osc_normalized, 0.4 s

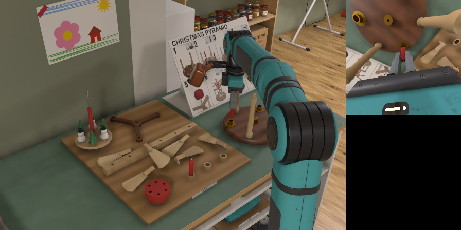R 438 -521 109, 0 0 -100, -43 90 0, 12. Camera -6 620 848, 43 -72 -55, -86 -52 0

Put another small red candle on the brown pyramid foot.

[0.003, -0.003, -0.020, 0.003, 0.002, 0.007, 0.99]
